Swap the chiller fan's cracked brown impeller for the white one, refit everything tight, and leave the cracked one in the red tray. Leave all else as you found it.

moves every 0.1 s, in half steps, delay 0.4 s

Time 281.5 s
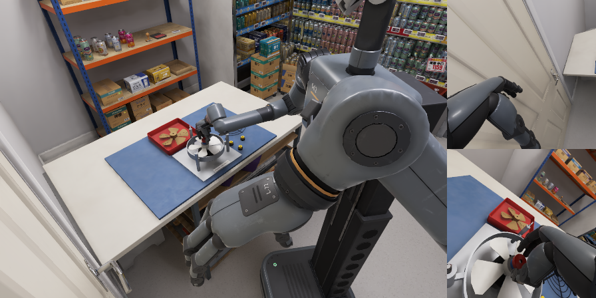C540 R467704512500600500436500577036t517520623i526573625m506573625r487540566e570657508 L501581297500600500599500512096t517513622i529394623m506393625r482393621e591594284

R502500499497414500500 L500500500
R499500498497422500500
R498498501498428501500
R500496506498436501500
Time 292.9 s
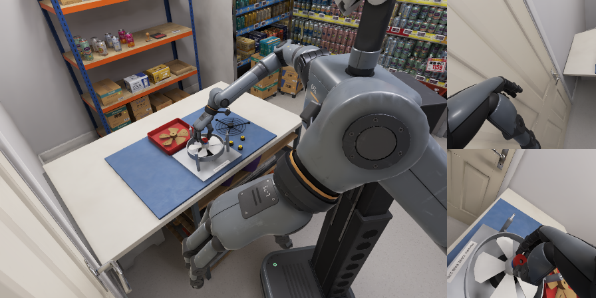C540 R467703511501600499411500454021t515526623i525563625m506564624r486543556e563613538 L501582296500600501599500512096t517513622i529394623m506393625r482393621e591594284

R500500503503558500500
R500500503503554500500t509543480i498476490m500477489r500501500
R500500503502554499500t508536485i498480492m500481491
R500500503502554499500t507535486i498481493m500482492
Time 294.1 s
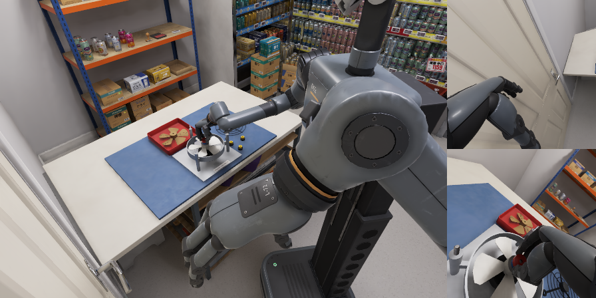C540 R467704512499600500433500574021t516526623i525563625m506564624r486543556e574653513 L501582296500600500599500512096t517513622i529394623m506393625r482393621e591594284

R503498503502524499500
R504498502502518499500
R504498502500518500500
R503498500500494500500
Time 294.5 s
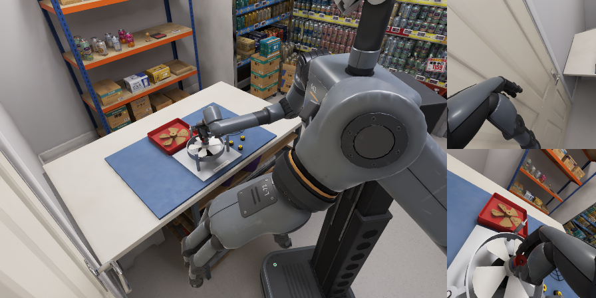C540 R467704512500600499465500594021t513526623i525562625m506565624r486543556e566659504 L501582296500600500599500512096t517513622i529394623m506393625r482393621e591594284

hold
hold
hold
Rt512547475
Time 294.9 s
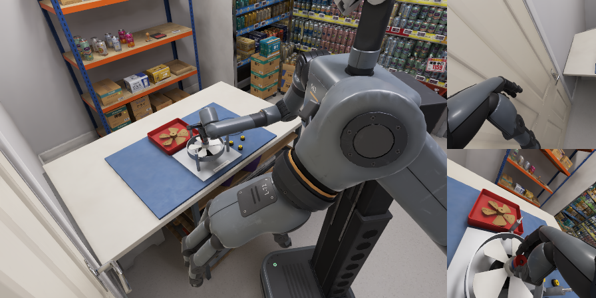C540 R467704512500600500476500597021t513526623i525562624m506565624r486543556e563660501 L501582297500600500599500512096t517513622i529394623m506393625r482393621e591594284

R500500500
hold
hold
hold
Rt508533487i499483493m500483492
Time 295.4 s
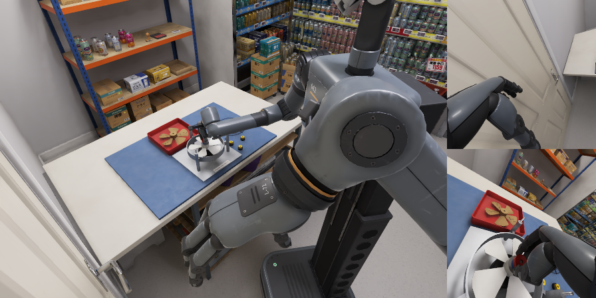C540 R467704512500600500471499596021t515526623i525562624m506564624r486543556e564660502 L501581297500600500599500512096t517513622i529394623m506393625r482393621e591594284

Rt502508499i500496499m500496499
Rt500499500i500501500m500501500
Rt500499500i500501500m500501500
R502500499t501499500i500502500m500501500
Rt501499500i500502500m500502500
Rt501495500i501507500m500506500r500499503
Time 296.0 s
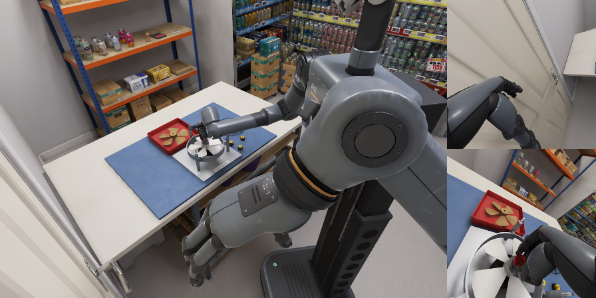C540 R467704512500600500471500596022t515525623i525563625m506565625r486543556e564660503 L501581297500600500599500512096t517513622i529394623m506393625r482393621e591594284

Rt502495499i501509499m500509499r500498506
Rt501498500i501507500m500506500r500497506
Rt501500500i500503500m500501500r500498506
Rt501501500r500499505
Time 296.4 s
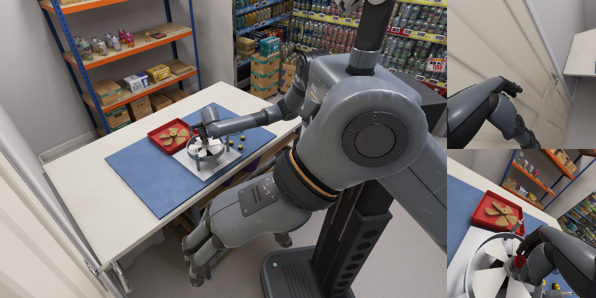C540 R467704512500600500471500596028t515522624i525566625m506568625r486543556e564660502 L501581297500600500599500512096t517513622i529394623m506393625r482393621e591594284

Rt501501500i500499500
hold
Rr500500501
hold
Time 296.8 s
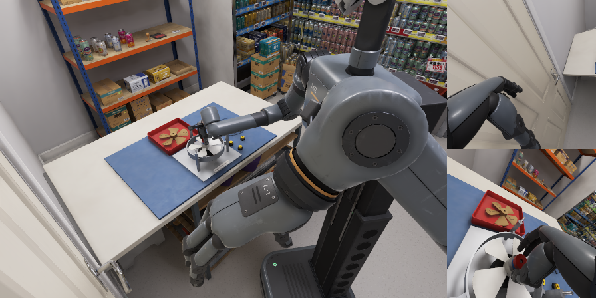C540 R467704512500600500471500596038t516519623i526574625m506574625r487540564e564660502 L501581297500600500599500512096t517513622i529394623m506393625r482393621e591594284

R501496502
R501486502
R501476502
R502466506500498500500
R509462519500496500500
R524472546499492498500
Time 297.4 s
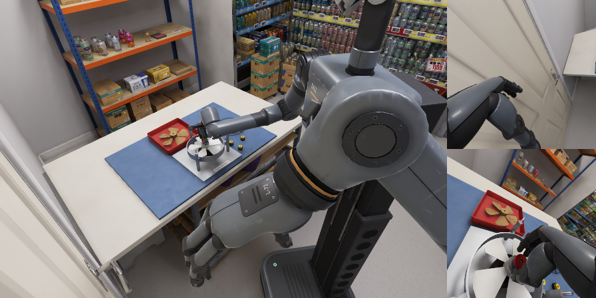C540 R467704512500600500471500596037t517520623i526573625m506573625r487540567e564660502 L501581297500600500599500512096t517513622i529394623m506393625r482393621e591594284

R538486573499486498500
R549496593500484500500e572470546
R554500604500486500500e576464545
R555500606498486501500
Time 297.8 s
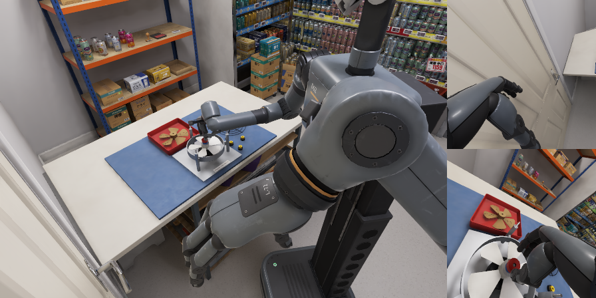C540 R468697513500600500470500595037t517520623i526573625m506573625r487540567e565659504 L501581296500600500599500512096t517513622i529394623m506393625r482393621e591594284

R555500606498484501500
R554502604500484500500
R553506606501482502500
R551518604501480502500e549458523
